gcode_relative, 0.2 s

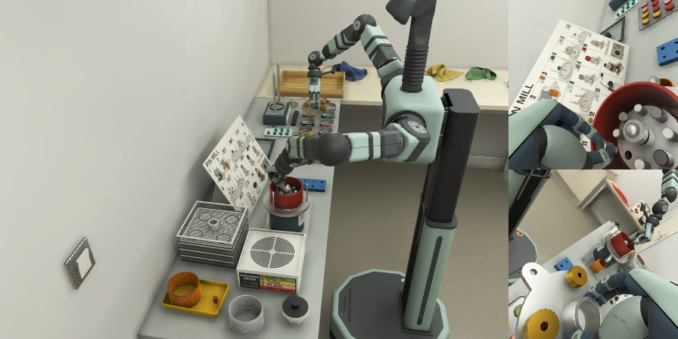R 390 -445 271, 0 0 -100, -1 100 0, 35, tips 13 15 104, 20 62 105, 5 63 105, -9 36 47. L 475 123 209, 0 0 -100, -70 72 0, 3, tips 13 -29 104, 13 -51 105, 6 -38 52, -9 -36 47. Base. Camera 263 1377 1118, 19 -81 -55, -98 -20 -5

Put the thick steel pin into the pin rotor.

T1 G91 G1 X0.0 Y0.0 Z0.0 A0.0 B0.0 C0.0 S19.8
T2 G91 G1 X-0.6 Y0.6 Z-5.1 A0.0 B0.0 C0.0 S0.0
